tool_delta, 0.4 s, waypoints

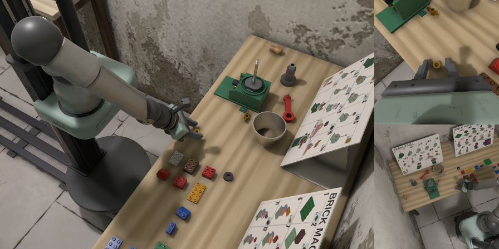R 1 962 660, 63 75 21, 32 0 -95, 43. Camera 1765, -2 82 58, 100 3 0

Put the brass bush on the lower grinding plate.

R499500504500500500500
